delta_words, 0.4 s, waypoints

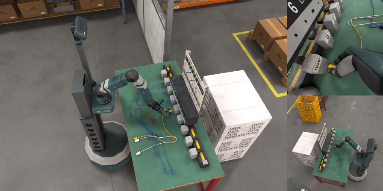R 200 1838 1209, 67 52 53, 23 53 -81, 2, tips 18 34 124, 16 57 126, 6 45 63. Base. Camera 1874, -2 80 60, 100 2 0

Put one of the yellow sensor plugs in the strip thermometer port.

R right 14 away 3 tipaway 0 close 2t501515495i502484494m500500500 B500500500
